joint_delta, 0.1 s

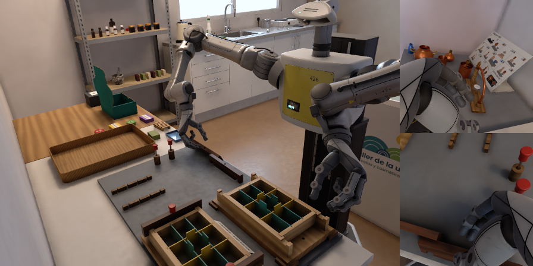R joints 97 89 -123 116 -60 33 -143, 450 -256 863, -45 53 -72, 85 -1 -53, 28, tips 15 29 134, 25 72 135, 7 73 135, -11 44 71. L joints 124 83 -124 131 -130 86 0, 565 397 1020, 76 -1 -64, -2 -100 -1, 30, tips 15 -28 134, 26 -73 135, 7 -74 136, -11 -43 71. Torso joints 619. Base. Camera 1069 688 1449, -49 -75 -43, -82 57 -6

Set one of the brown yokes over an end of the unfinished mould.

R485490498498493483501501t500500500m500501500r500500500 L470583507482420449458499t500500500i500500500m500500500r500500499 B500500500
